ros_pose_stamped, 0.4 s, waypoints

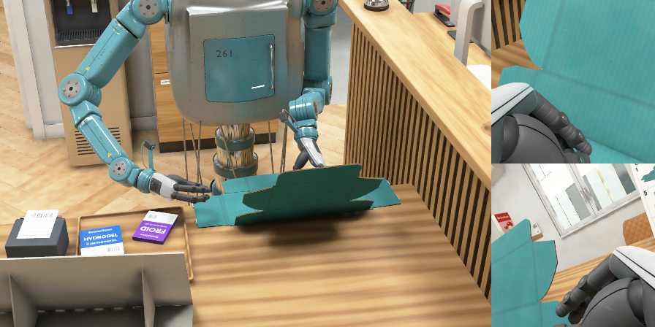R 475 -151 882, 4 97 -24, 98 1 20, 10, tips 15 31 125, 21 54 127, 4 57 126. L 463 94 851, 41 -58 -70, -74 -66 12, 0, tips 14 -41 123, 22 -50 125, 4 -49 125. Base. Camera 2038 -297 1913, -84 14 -52, 17 99 -1
right_pose: {position: {x: 0.4752, y: -0.1507, z: 0.8819}, orientation: {x: -0.511, y: -0.601, z: -0.486, w: 0.377}}
right_gripper: {position: 0.0100}
right_thumb: {thumb_x: 0.0155, thumb_y: 0.0306, thumb_z: 0.1246}
right_index: {index_x: 0.0212, index_y: 0.0542, index_z: 0.1266}
right_middle: {middle_x: 0.0043, middle_y: 0.0571, middle_z: 0.1259}
left_pose: {position: {x: 0.4633, y: 0.0938, z: 0.8507}, orientation: {x: 0.852, y: -0.355, z: 0.326, w: 0.205}}
left_gripper: {position: 0.0000}
left_thumb: {thumb_x: 0.0143, thumb_y: -0.0409, thumb_z: 0.1230}
left_index: {index_x: 0.0219, index_y: -0.0499, index_z: 0.1252}
left_middle: {middle_x: 0.0041, middle_y: -0.0489, middle_z: 0.1246}
base: {forward: 0.0000, left: 0.0000, turn_left: 0.000}

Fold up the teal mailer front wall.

right_pose: {position: {x: 0.3867, y: -0.1385, z: 0.8469}, orientation: {x: -0.520, y: -0.572, z: -0.487, w: 0.407}}
right_gripper: {position: 0.0000}
right_thumb: {thumb_x: 0.0155, thumb_y: 0.0394, thumb_z: 0.1246}
right_index: {index_x: 0.0211, index_y: 0.0507, index_z: 0.1257}
right_middle: {middle_x: 0.0043, middle_y: 0.0511, middle_z: 0.1258}
left_pose: {position: {x: 0.4700, y: 0.0854, z: 0.8460}, orientation: {x: 0.836, y: -0.454, z: 0.231, w: 0.206}}
left_thumb: {thumb_x: 0.0151, thumb_y: -0.0423, thumb_z: 0.1225}
left_index: {index_x: 0.0215, index_y: -0.0488, index_z: 0.1246}
left_middle: {middle_x: 0.0041, middle_y: -0.0490, middle_z: 0.1246}
base: {forward: 0.0001, left: 0.0002, turn_left: 0.000}
